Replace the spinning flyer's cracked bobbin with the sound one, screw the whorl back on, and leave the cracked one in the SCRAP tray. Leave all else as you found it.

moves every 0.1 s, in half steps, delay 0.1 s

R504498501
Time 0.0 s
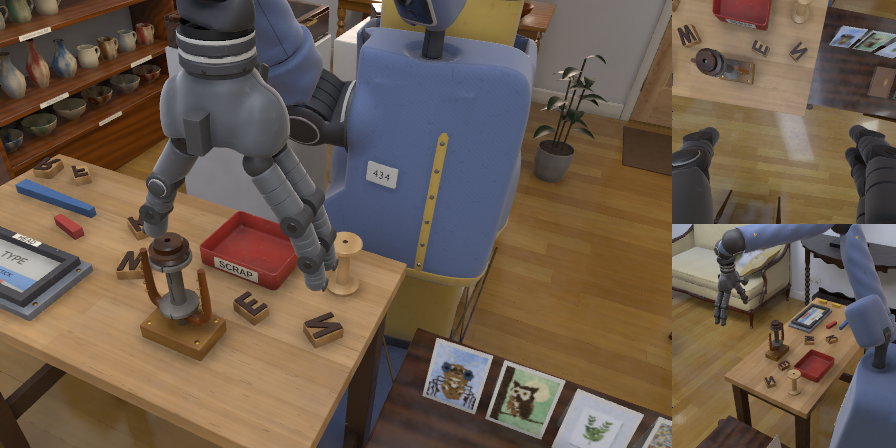C537 R479583352500600500595500468152t500408677i515590678m485590678e443497461

R504498501 B497500494
B490500480
B480501462
B472501448
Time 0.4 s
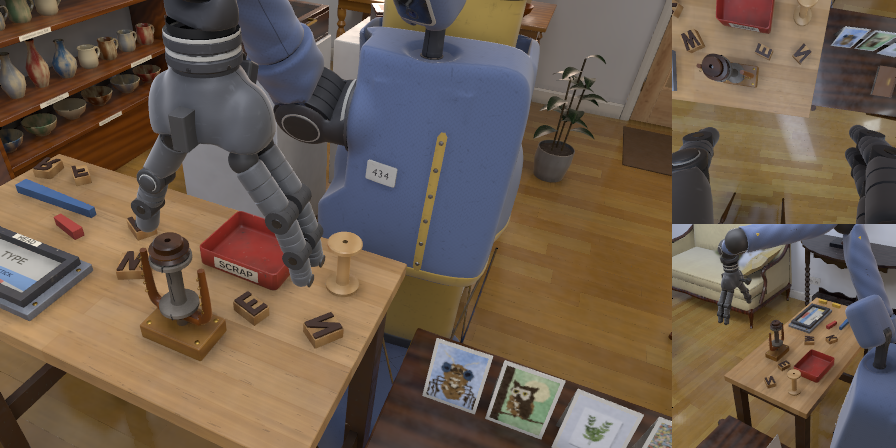C537 R472584360500600501593500462152t500408677i515590678m485590678e442497471

B469501440
B470502441
B474502450
B482500467
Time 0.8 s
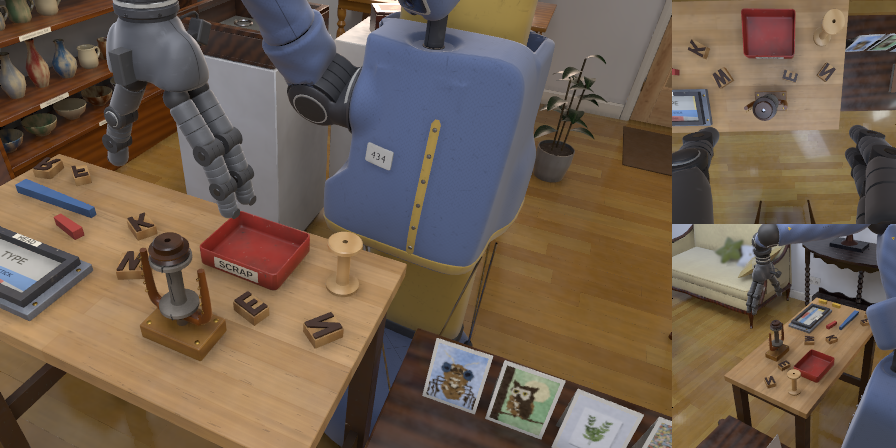C537 R454583388500600500585500448152t500408677i515590678m485590678e443497501

B492500485
hold
hold
hold
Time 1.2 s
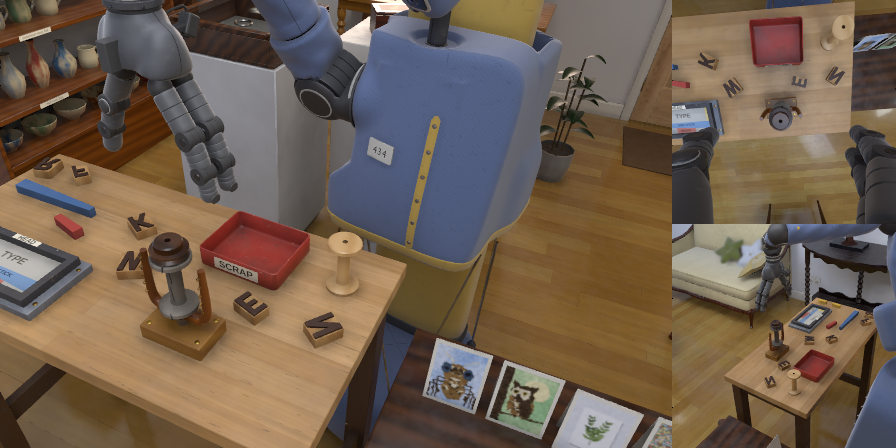C537 R452584391500600501584500446152t500408677i515590678m485590678e443497505

hold
hold
hold
hold
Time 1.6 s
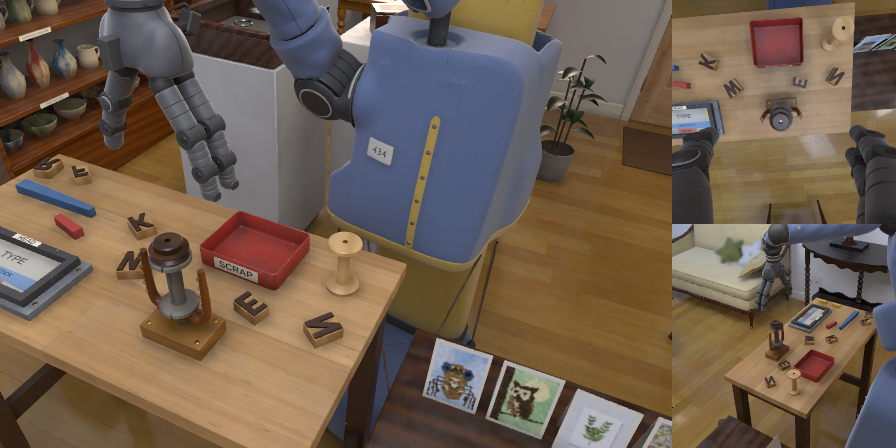C537 R452583392500600500584500446152t500408677i515590678m485590678e443497506

hold
hold
Rt500501500i500499500m500499500
R502500501500506500500t500509500i500491500m500491500
R502506501500514500500t500512500i500488500m500488500
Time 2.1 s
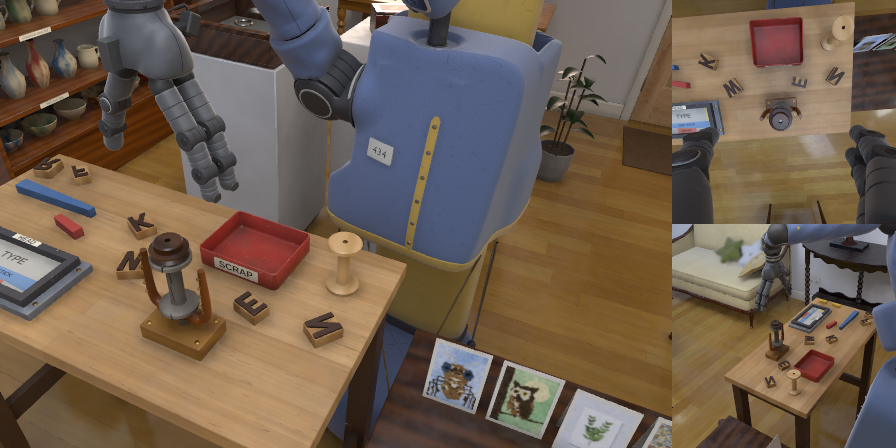C537 R452583391500600500584500445152t500409677i515589678m485589678e443497506

R500512500500524500500t500511500i500489500m500489500
R500514500500532500500t500509499i500490499m500490499
R500516500500538500500t500507500i500489500m500489500
R500518500500538500500t500506500i500489500m500489500e477516492
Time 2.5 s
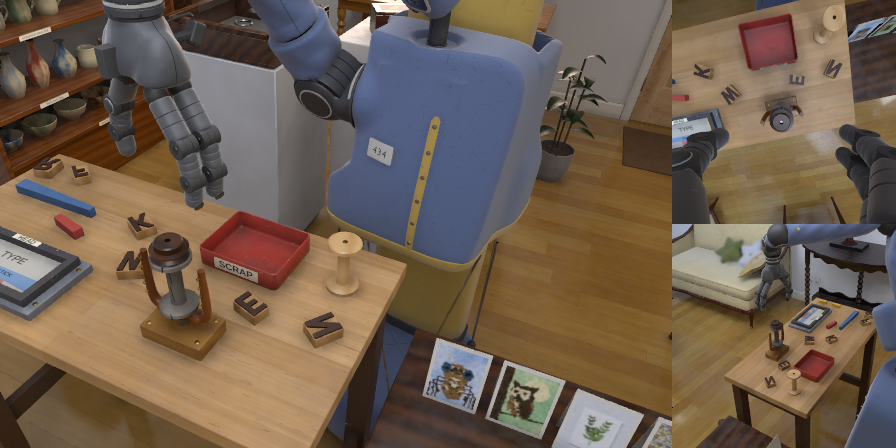C537 R451586391500600500572500430128t500423677i515574678m485574678e438500504

R501518498499538502500t500506500i500488500m500488500e491506495
R501516498499538502500t500507500i500489500m500489500e498500499
R502516501500538500500t500507500i500489500m500489500e490506497
R500518500500536500500t500508500i500489500m500489500e479516494
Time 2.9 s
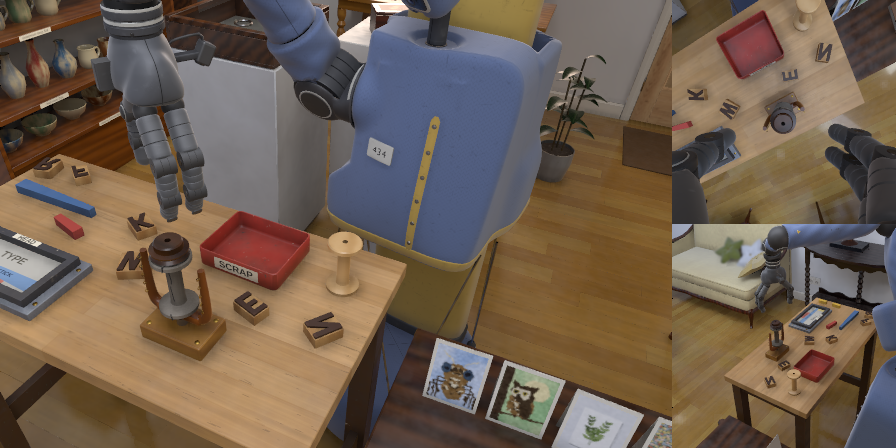C537 R451590391500600500549500413107t500431677i515561678m485561678e437501504

R498520499500536500500t500508500i500495500m500495500e472520490
R499520498500538500500t500509500i500495500m500495500e472522490
R500520500500538500500t500509500i500497500m500497500e471522492
R500522500500538500500t500500499i500499500m500499500e471522492
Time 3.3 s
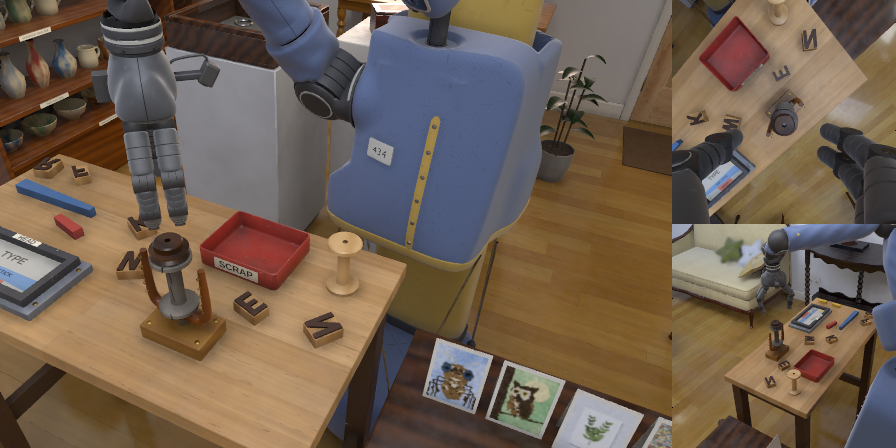C537 R450595391500600500523500403089t500441677i515553678m485553678e432505502

R500522500500538500500t500503500i500495500m500495500e476520491
R500520500500538500500t500501500i500499500m500499500e487510496
R501518498500536500500t500505500e498502501
R500516500500536500500t500501500e494504498
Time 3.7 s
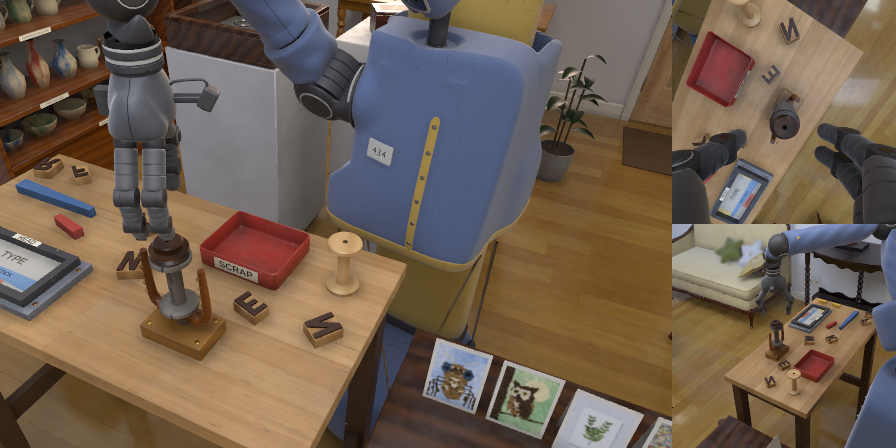C537 R449600390500600500496501400083t500444677i515550678m485550678e429506501

R502518501500538500500t500507499i500495499m500495499e483514495
R500516500500538500500t500503500i500501500m500501500
R500516500500536500500t500504500i500498500m500498500
R502514501500538500500t500499500i500503500m500503500
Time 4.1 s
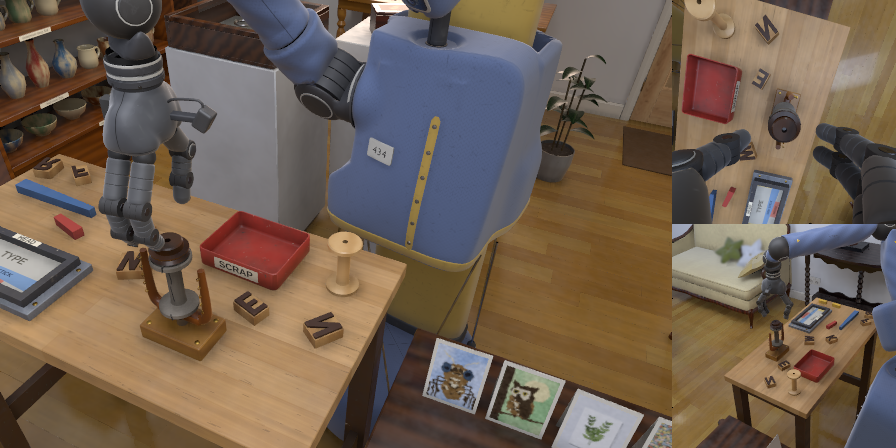C537 R449603390500600501472501404076t500449676i515548678m485548678e427508501

R504512499499538502500t500499500
R504512499499534502500
R502510501500526500500e487512496
R502504501500520500500
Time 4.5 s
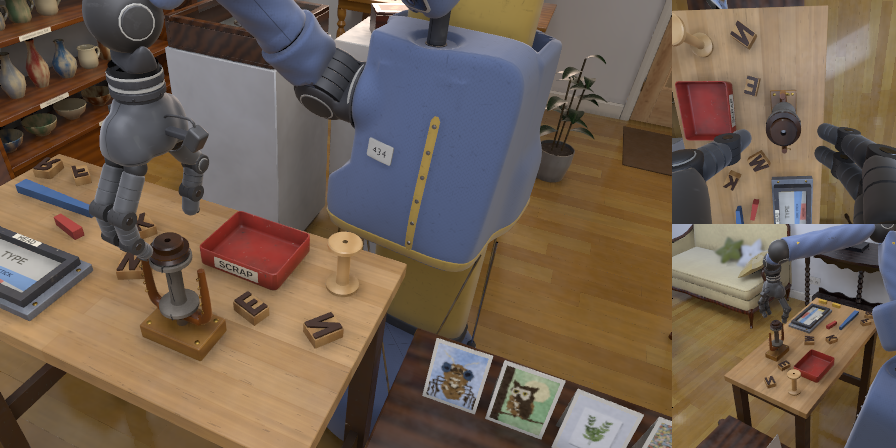C537 R449607390500600500445500416080t500448676i515551678m485551678e423512499

hold
R504498501
hold
hold
hold
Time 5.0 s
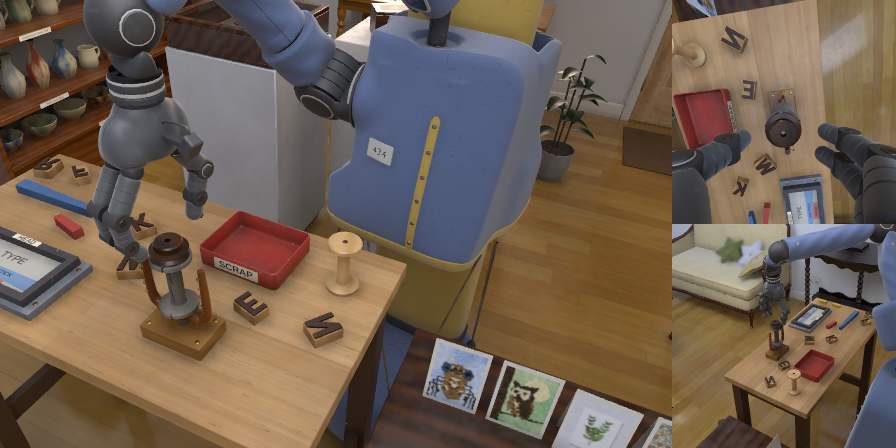C537 R449608390500600500440500420080t500448676i515551678m485551678e422512499

hold
R506496502
hold
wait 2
R504516501t500505500i500495500m500495500
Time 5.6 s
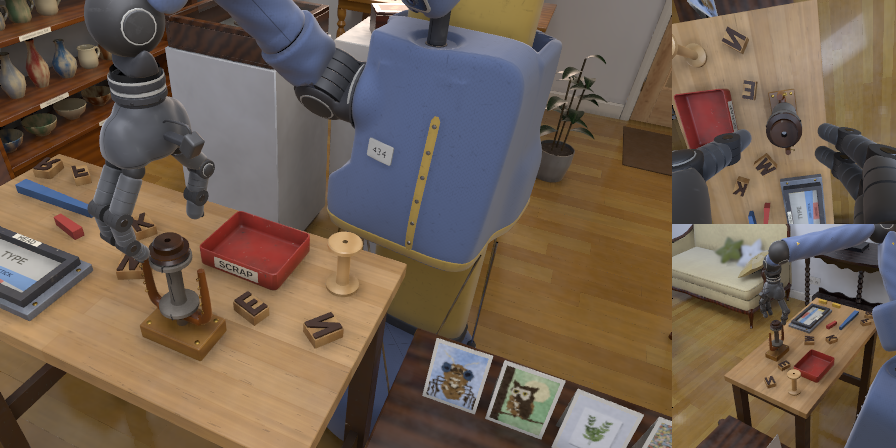C537 R449608390500600500440500420080t500448676i515551678m485551678e422512499

R506534502
R504538501t500505500i500495500m500495500
R502530501498500499500t500505500i500495500m500495500
R504516501t500505500i500495500m500495500
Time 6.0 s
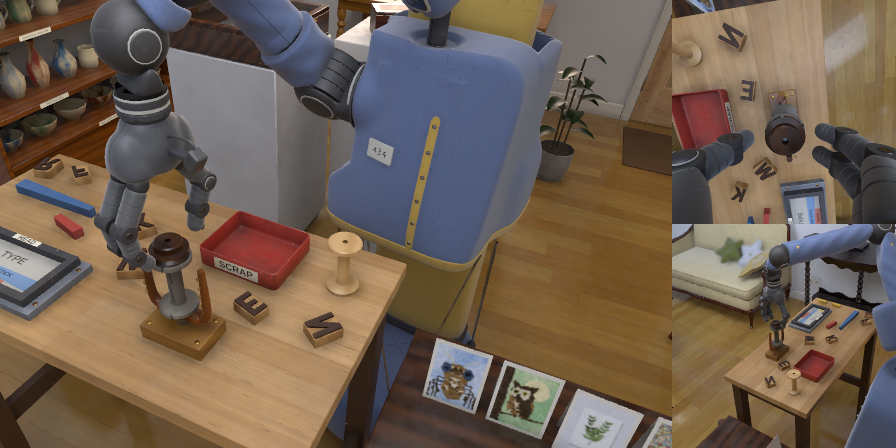C537 R449614390500600500440500420070t500453676i515546678m485546678e419516498

Rt500505500i500495500m500495500e498502501
Rt500505500i500495500m500495500
R504496501t500505500i500495500m500495500
Rt500505500i500495500m500495500
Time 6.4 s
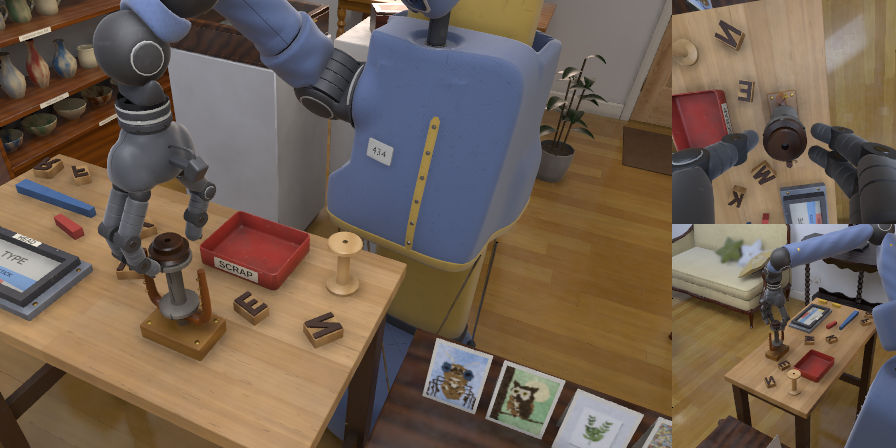C537 R449616390500600500440500420059t500459677i515541678m485541678e419516498

Rt500505500i500495500m500495500
Rt500505500i500495500m500495500
Rt500505500i500495500m500495500
Rt500505500i500495500m500495500
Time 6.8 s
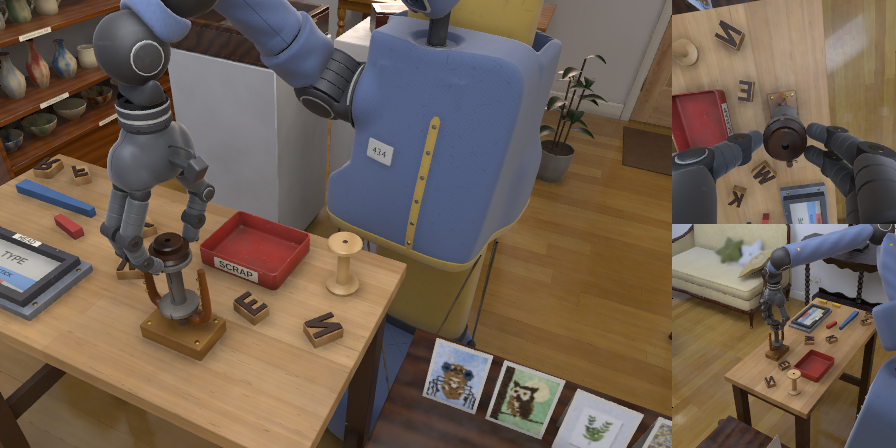C537 R449616390500600500440500420048t500464677i515535678m485535678e419516498

Rt500499500i500495500m500499500
R504498501500494500500t500505499i500497499m500496499
R504498501500460500500t500513496i500491497m500491497
R504498501500422500500t500521493i500486496m500485496e516486502
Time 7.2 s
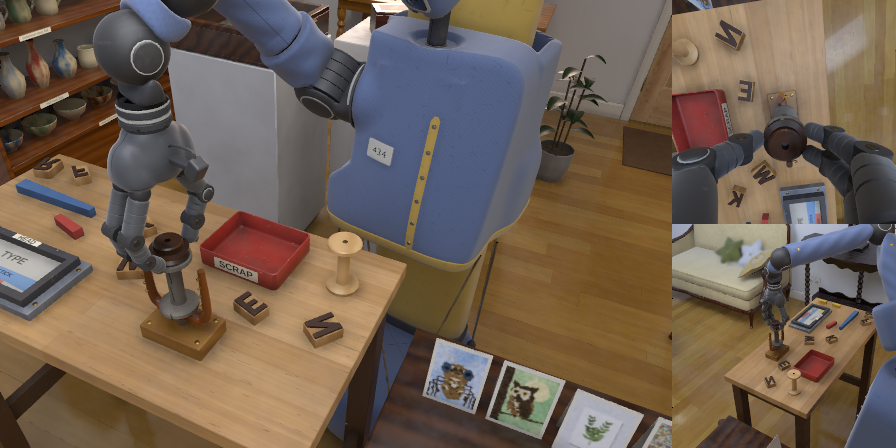C537 R449616390500600500444500417045t500465677i515533678m485534678e419516498

R504496501500400500500t500522493i500485496m500484496
R504496501499396502500i500485496e526478505
R504496499499394502500
R504494499500394500500e527476506
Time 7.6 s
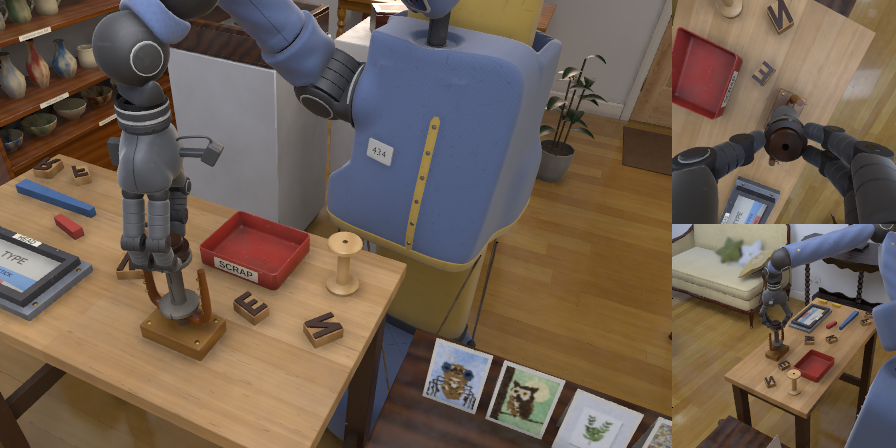C537 R449616391500600500511500401044t500466676i515532678m485533678e424511500

R504496499500394500500
R506496500500396500500e531476507
R506494500500396500500
R506494500500396500500e534476505
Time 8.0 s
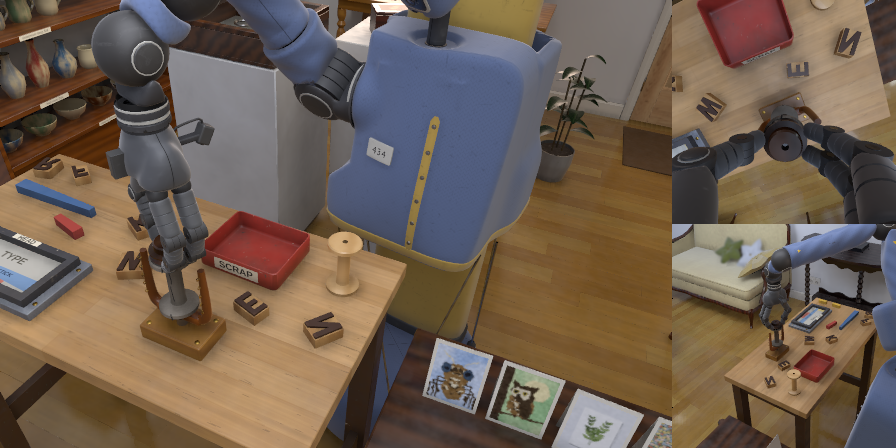C537 R449616391500600500576500436043t500466676i515532677m485533678e431505501

R506496500500396500500
R508496502498396499500e534476505
R508494502498394499500e536476506
R508494502499394502500e538478505
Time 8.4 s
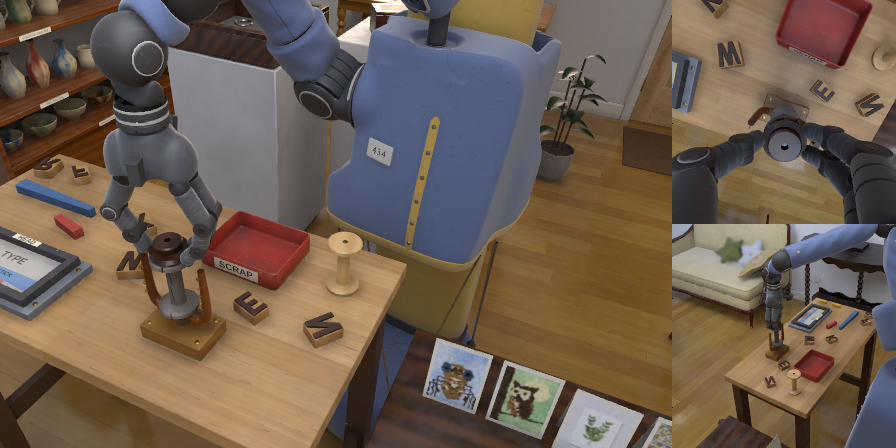C537 R449616390500600500600500506043t500466676i515531677m485532678e439500503

R508496502500392500500e539480503
R508496502500392500500e541478501
R508494502500390500500e541478501
R508494502500394500500e542480499
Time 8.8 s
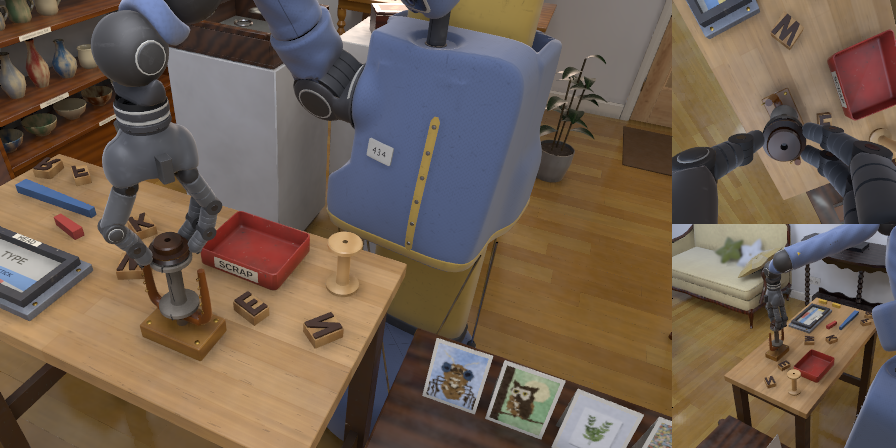C537 R449616390500600500567500575043t500465676i515531677m485532678e448495504

R508494502500396500500e531488500
R508496502500400500500e513496499
R505496504500400500500e500500500
R505494504500400500500e496502499
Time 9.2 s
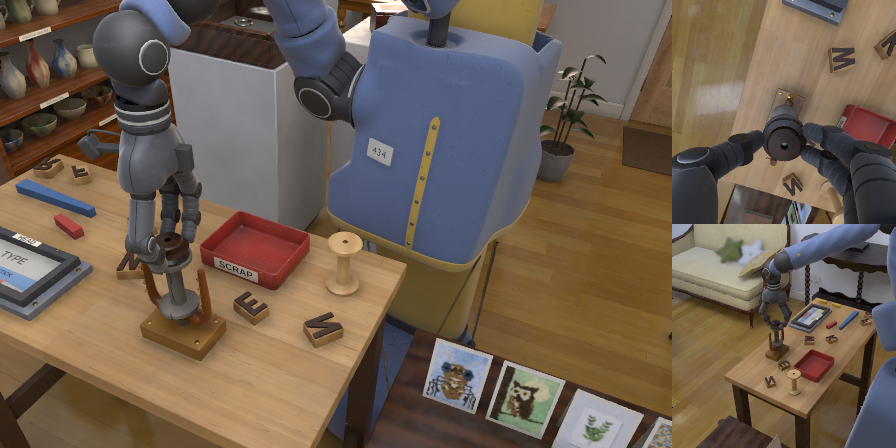C537 R449616390500600500498500600043t500465676i515531677m485532678e453493504

R505494504500400500500e494502498
R505496504500400500500e494502498
R505496504500400500500e495502496
R505494504500402500500e497504497
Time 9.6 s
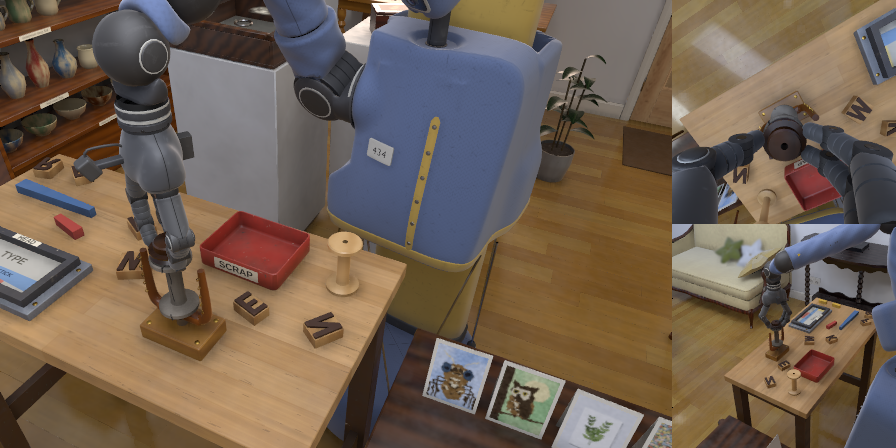C537 R449616390500600500432500573043t500465676i515531677m485532678e453493504

R505494504500402500500e495504496
R505494504500400500500e495502496
R505496504500400500500t500516496i500491498m500490498e495502496
R503496503500402500500t500504499i500497499m500497499e497504497
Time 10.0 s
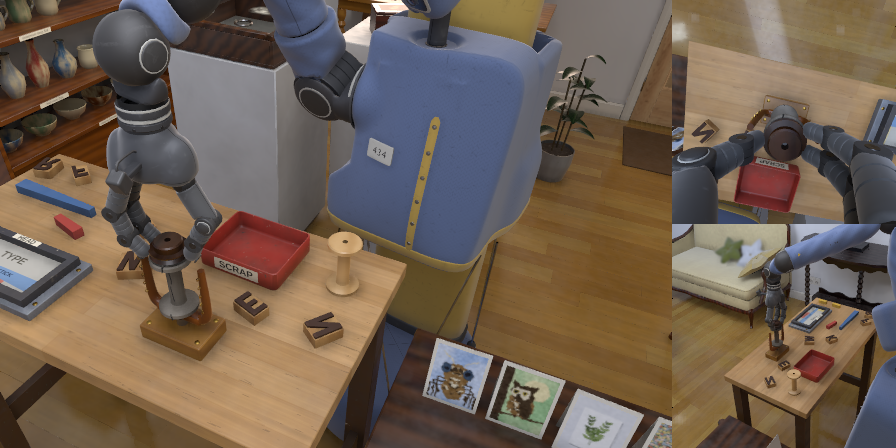C537 R449616390500600500400500509043t500466676i515532678m485532678e453493504

R504494501500404500500t500499500i500501500m500501500e497504497
R504496501500434500500t500497500i500501500m500501500
R504496501500472500500t500496500i500502500m500502500
Rt500495500i500504500m500504500
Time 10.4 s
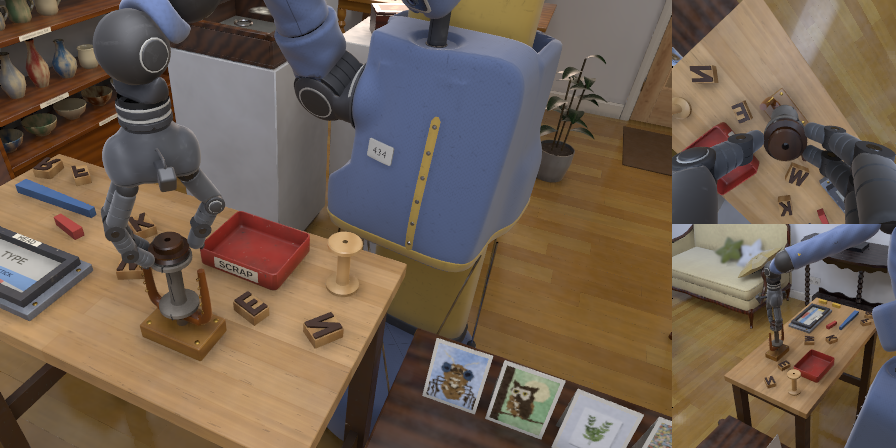C537 R449615391500600500411500455048t500463677i515534678m485535678e453493504

Rt500495500i500507500m500506500
hold
Ri500503500m500503500
R502498501500514500500i500501500e470514496
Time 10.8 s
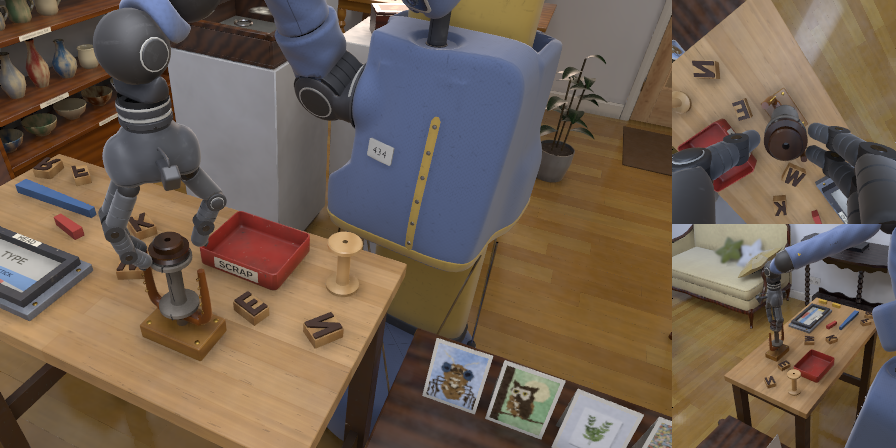C537 R449615390500600500411500455059t500459677i515540678m485540678e453493504

R502498501500552500500e413542492
R500500500500588500500e387560487
R499500502500604500500
R504498501502606501500
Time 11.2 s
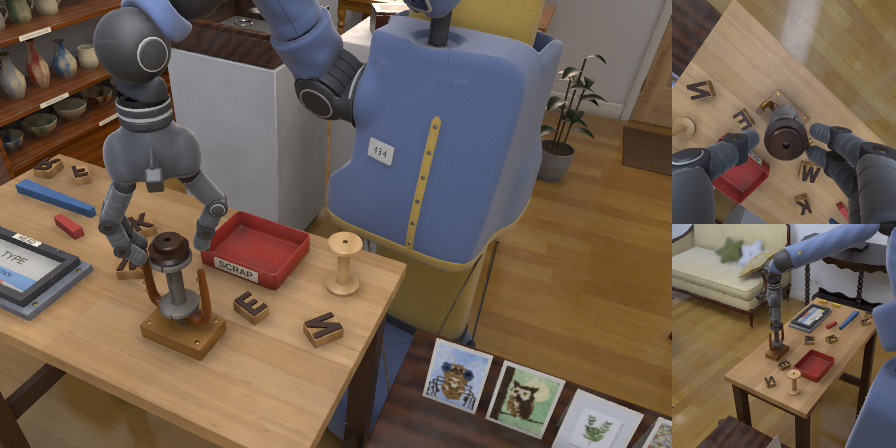C537 R449616390500600499400500497059t500458677i515540678m485540678e436502503

R508494500502604501500
R506496500500604500500
R502498501500604500500
R500500500502604501500e471526486
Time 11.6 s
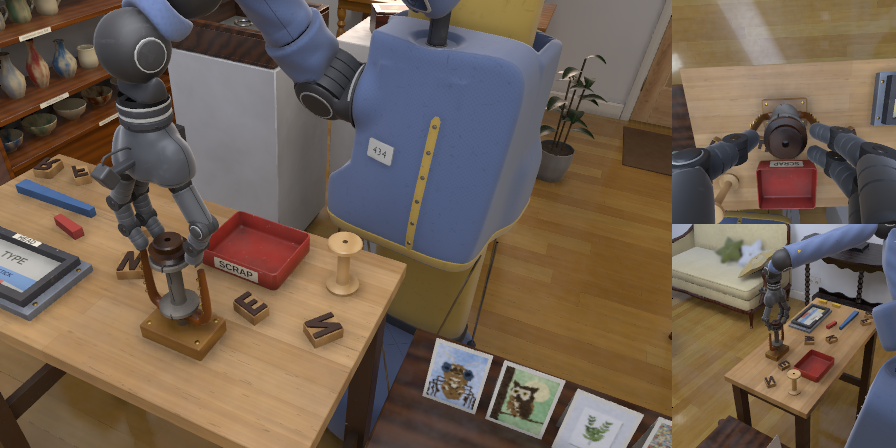C537 R450615390500600499426500567060t500458677i515540678m485540678e428507501

R502498501502602501500
R504498501500602500500
R504498501500604500500e472526490
R502498501500604500500
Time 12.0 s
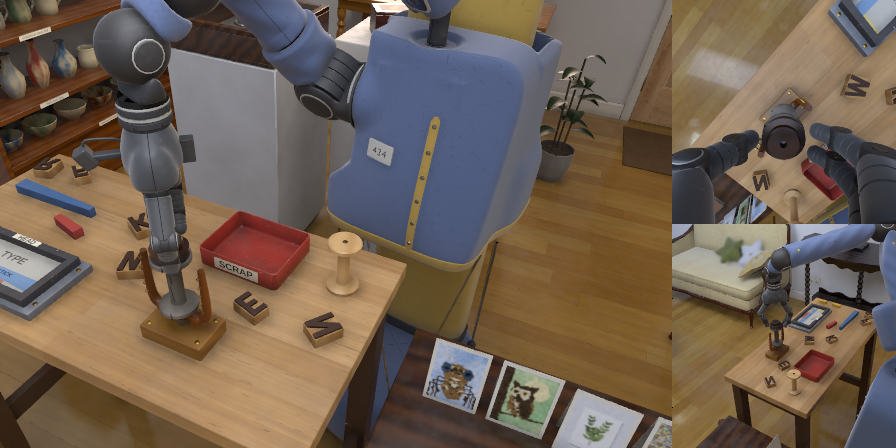C537 R449615391500600500491500600060t500458677i515540678m485540678e422513499

R502496499500604500500
R502498499500602500500e477524487
R502500501502600501500
R504498501502600501500
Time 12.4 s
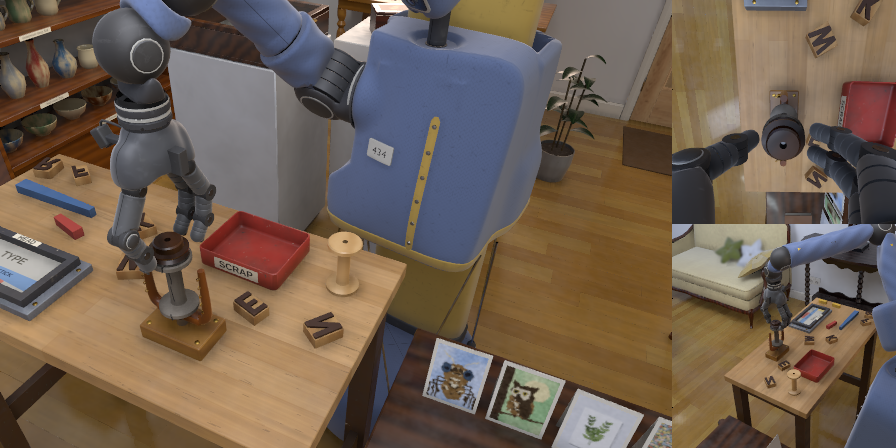C537 R449615390500600500562500579060t500458677i515540678m485540678e418517497

R504498501500600500500e478524490
R502498501500598500500
R504498501500598500500e482522491
R504498499500598500500
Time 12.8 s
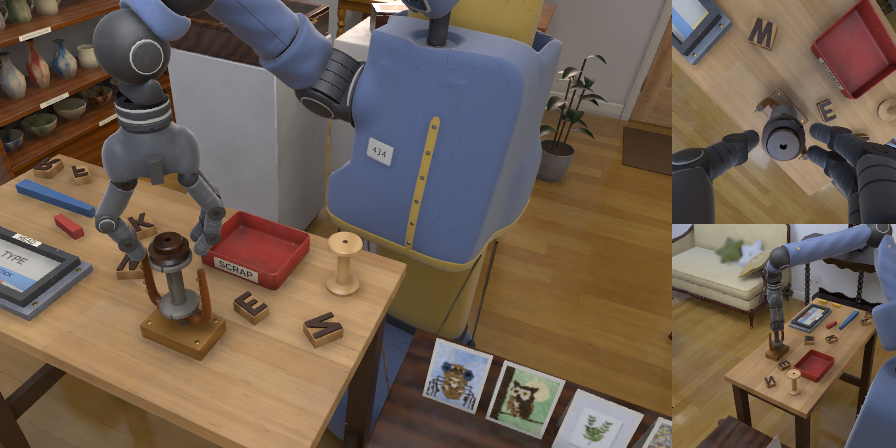C537 R449615390500600500598500518060t500458677i515540678m485540678e414522495

R504496501500596500500e488514492
R504498501501592498500t500502500i500499500m500498500e504494501
R504498501500594500500t500505500i500495500m500495500e506494502
R504496501500596500500
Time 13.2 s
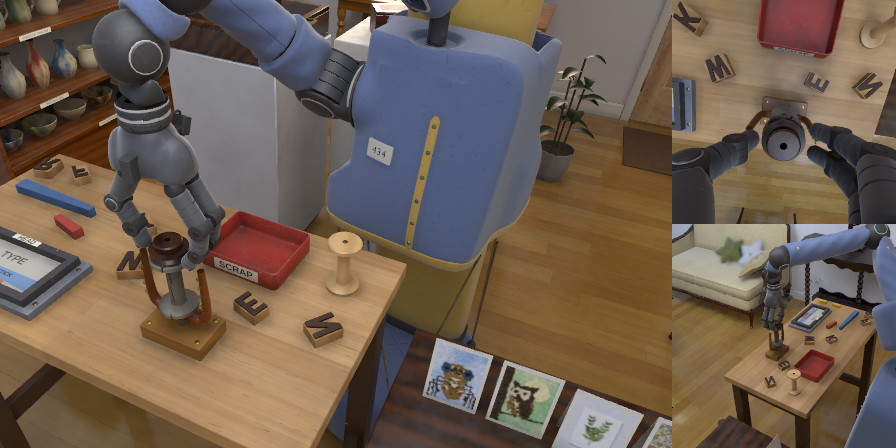C537 R449615390500600500591500458059t500458677i515540678m485540678e413522495

R502498501500598500500t500505500i500495500m500495500e496506499
R500498500500594500500t500505500i500495500m500495500e505492504
R504496499500584500500t500499500i500495500m500495500
R504496499500524500500t500499500i500495500m500495500
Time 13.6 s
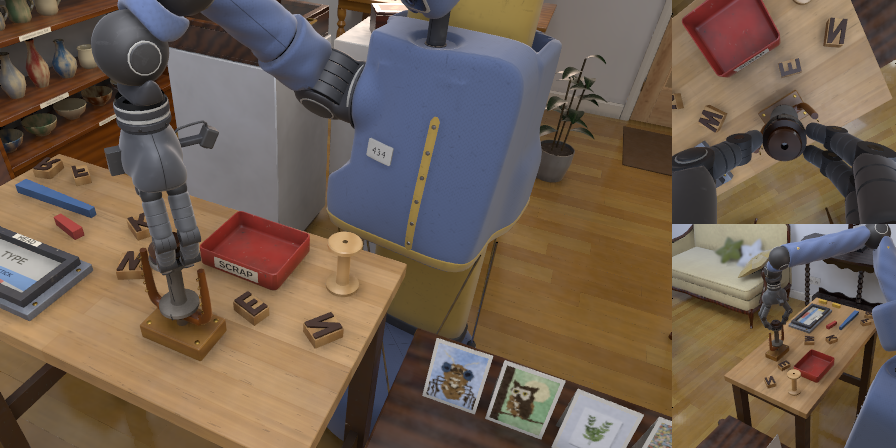C537 R449615390500600500536500407048t500464677i515534678m485534678e413522495

R502500501500456500500i500496500m500501500
R504498501500416500500t500501500i500500501m500499500
R504496501500404500500t500508498i500496499m500495499
R502496501500400500500t500515496i500491497m500489497
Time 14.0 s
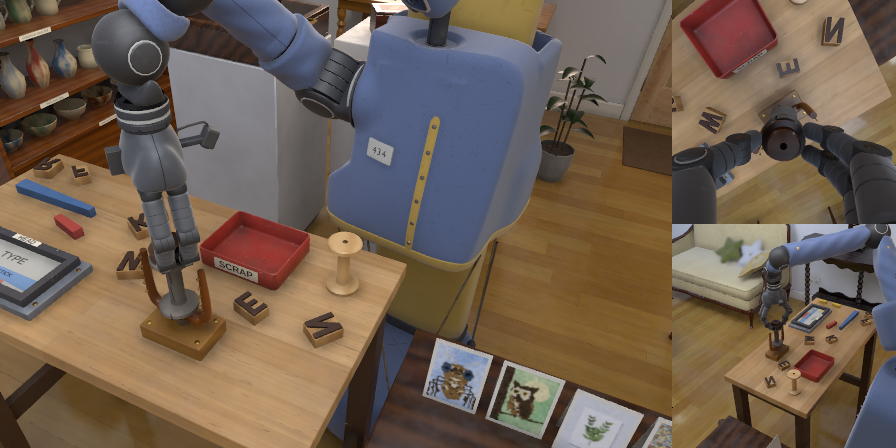C537 R449615390500600500563500422048t500462677i515532678m485533678e414521495

R502496501500400500500t500520495i500486496m500486496e516484509
R504496501500400500500
R504496499499400502500m500486496e521480508
R504496499498402501500
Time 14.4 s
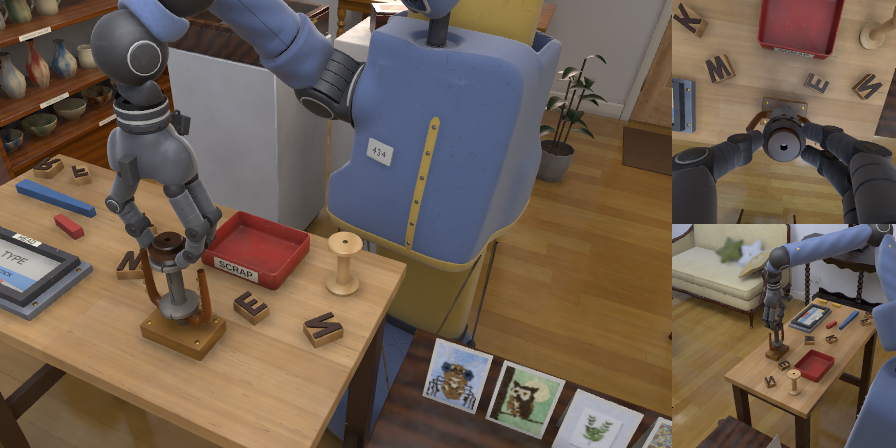C537 R449615390500600501599500483044t500464676i515531678m485531678e418517497

R504496499498400499500e521478508
R502496499500398500500m500487497
R504494499499396502500
R504496499500396500500e523480508
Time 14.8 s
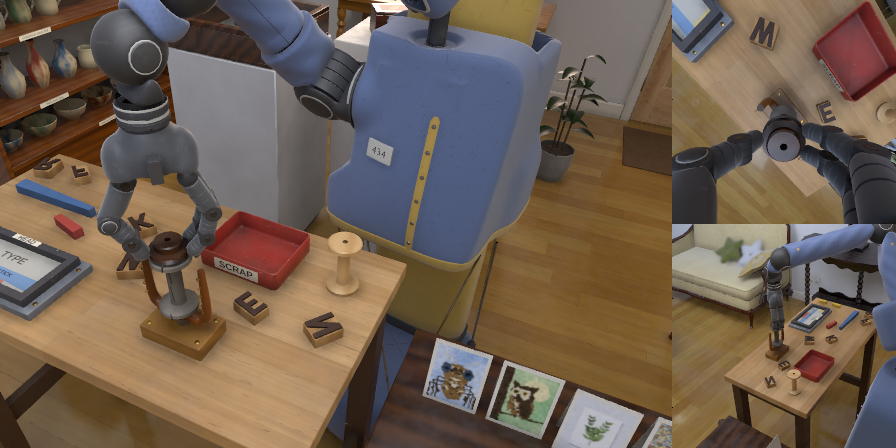C537 R449615390500600500584500554044t500464676i515531678m485531678e423512499

R504496499500396500500
R506494500500396500500e527476508
R506494500498396499500
R506496500498396499500e529478508
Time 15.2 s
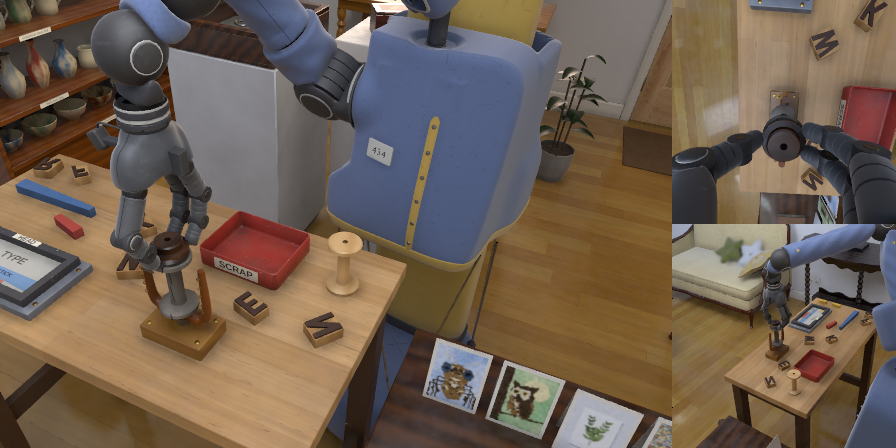C537 R449615390500600501524499597044t500464676i515531678m485531678e429507501

R506496500500396500500
R506496500499396502500
R506496502498396499500e533478507
R506496502498396499500
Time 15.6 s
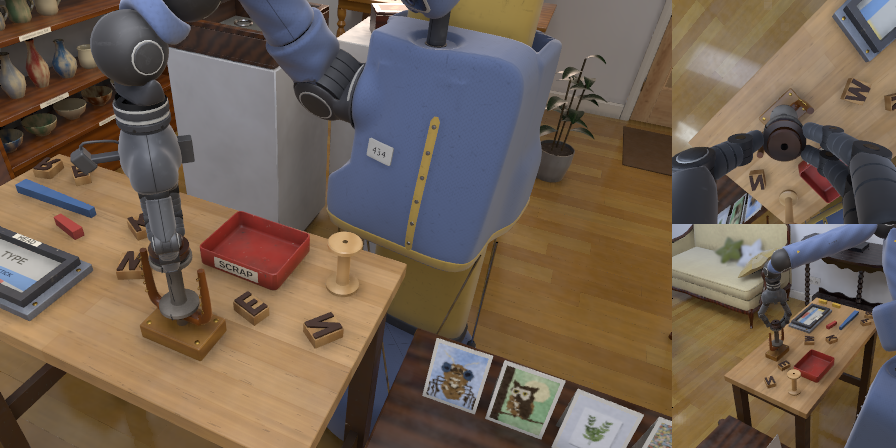C537 R449615390500600500451499587044t500465676i515531678m485532678e437501502

R506496502500396500500
R506496502500396500500
R506496502498394499500
R506494502498392499500t500511497i500490498m500490498e540478505
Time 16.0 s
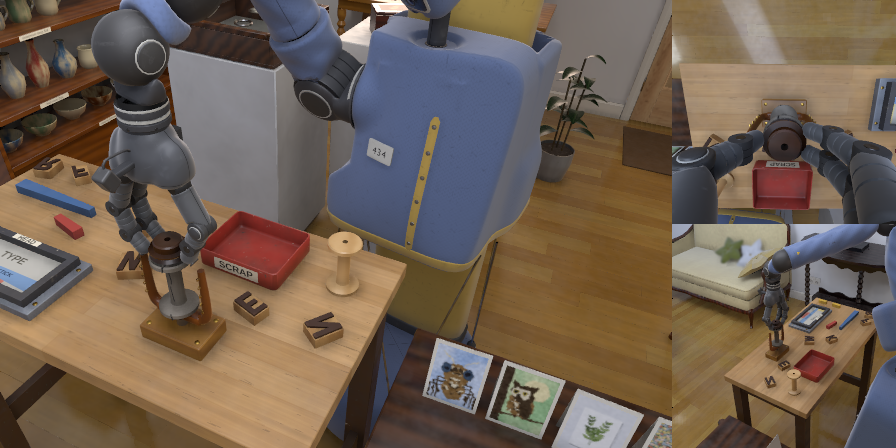C537 R449615390500600501404500529044t500465676i515532678m485532678e445497504

R504496501500394500500t500503500i500498500m500497500
R504496501500404500500t500499500i500501500m500501500
R504496501500438500500t500497500i500502500m500502500
R504496501498476499500t500496500i500503500m500503500
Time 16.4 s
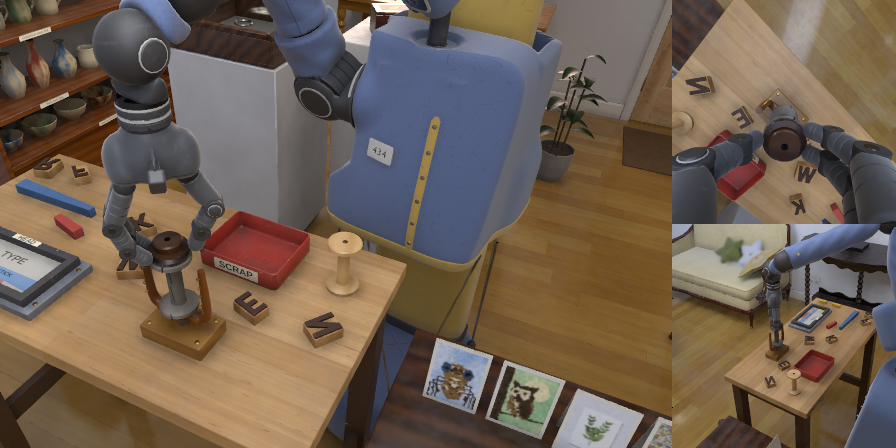C537 R449615390500600500409500459048t500463677i515533678m485534679e454493504

Rt500495500i500506500m500506500
R502498501500500500500i500507500m500507500
Ri500505500m500505500
hold
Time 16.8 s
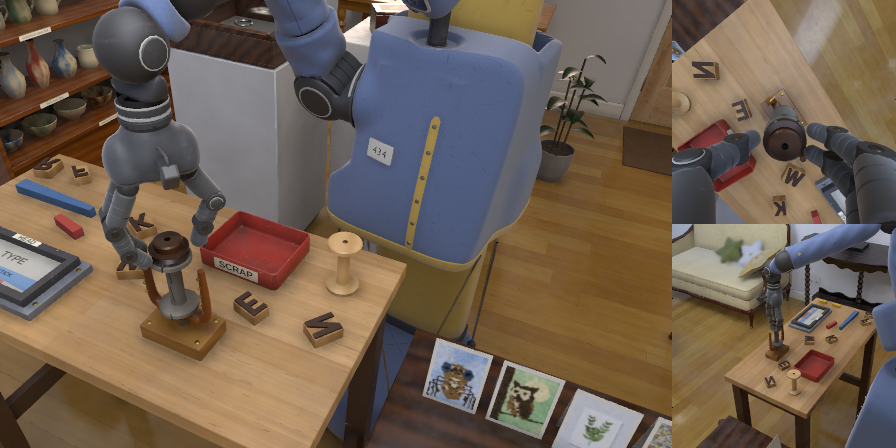C537 R449615390500600500411500455058t500459677i515539679m485540679e454492504

R504498501500506500500e480508496
R504498501500540500500e429534494
R502498501500580500500e389558489
R498500501500602500500
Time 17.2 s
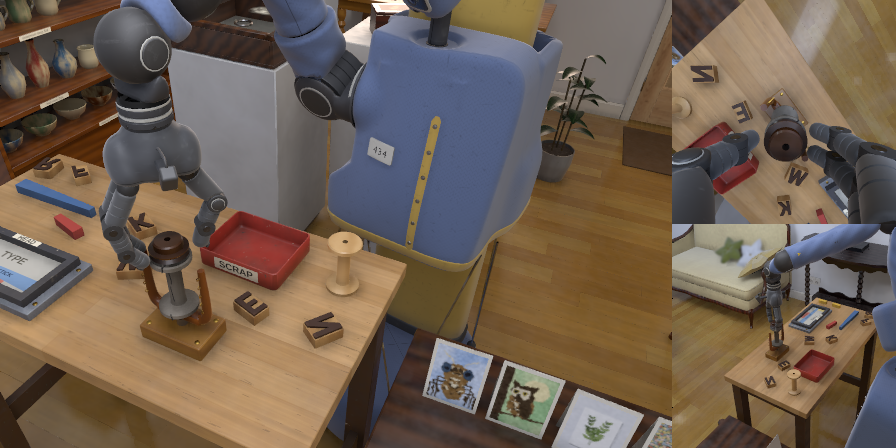C537 R450615390500600500404500473060t500458677i515540678m485541679e441499503

R502498501500604500500
R508496500502604501500
R506496500502604501500
R502498501500604500500
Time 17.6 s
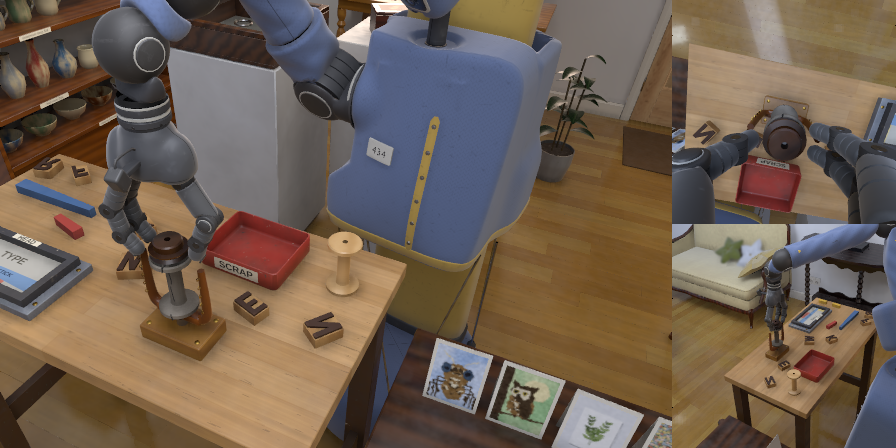C537 R450615390500600500412500547060t500458677i515540678m485541679e431505501

R499500502500602500500
R501500502500604500500e468528487
R504498499500604500500
R506496500500602500500
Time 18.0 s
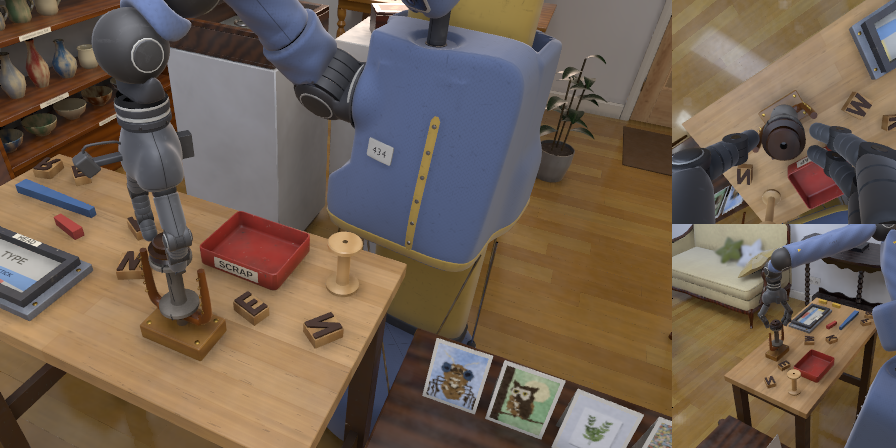C537 R449615390500600500468500595060t500458677i515540678m485541679e424511500

R504498501501604498500e475524487
R502498501501604498500
R502498501502602501500
R502500501502600501500
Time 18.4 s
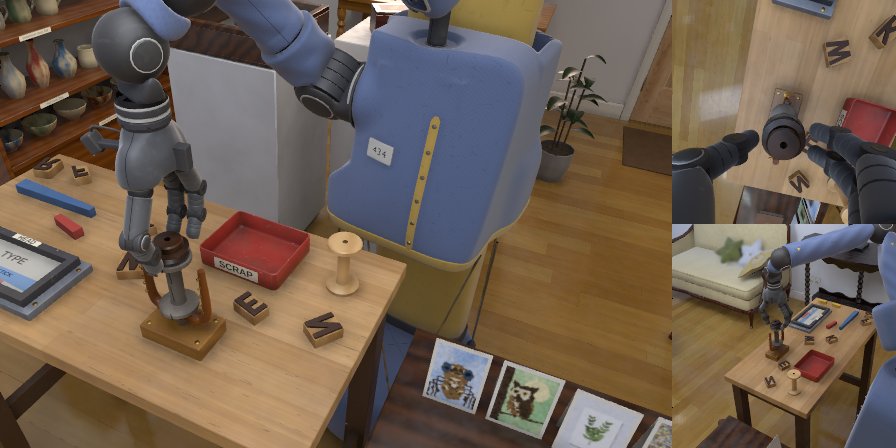C537 R449615390500600500542500591060t500458677i515540678m485541679e419516498

R504498499500598500500e480522488
R504498501500600500500
R503496503500600500500
R502498501500600500500e482522489
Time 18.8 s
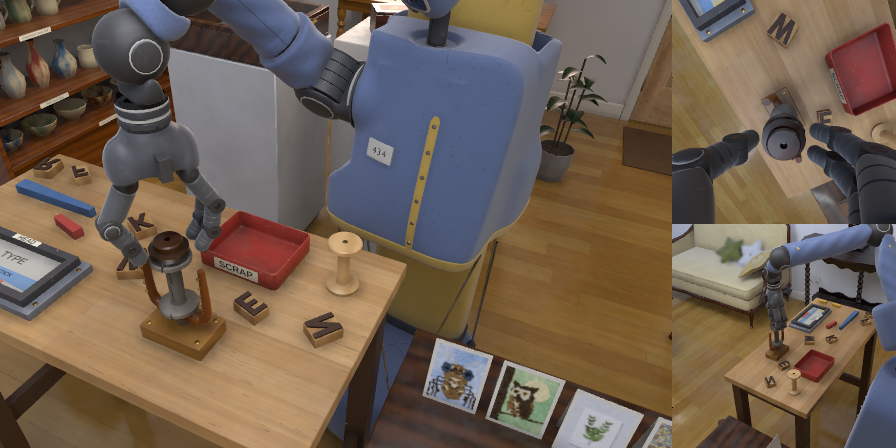C537 R449615390500600500592500540060t500458677i515540678m485541679e414520496

R502498501500598500500
R504498501502596501500e492512492
R504498501501594498500e506496500
R504498499500592500500t500505500i500494500m500494500
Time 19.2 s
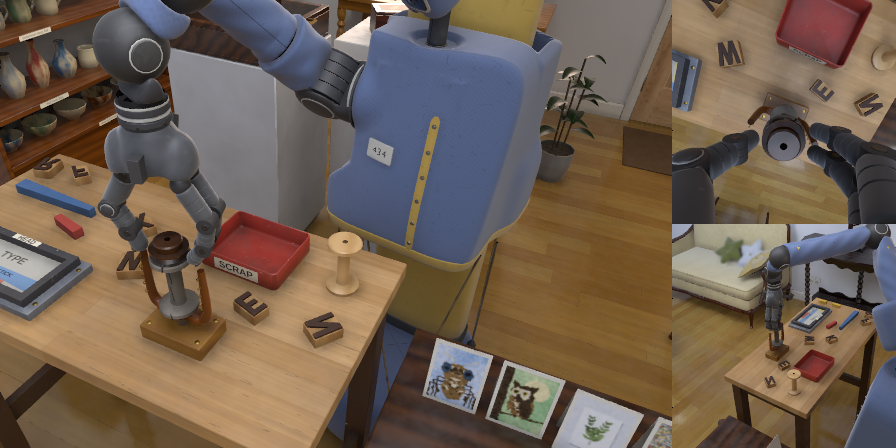C537 R449615390500600500598500479060t500458677i515540678m485541679e413523495

R504496501500594500500e491510495
R502500501500598500500t500505500e491510495
R502498501500596500500t500505500i500494500m500494500e504494501
R504498501500592500500t500506500i500494500m500494500e502498501
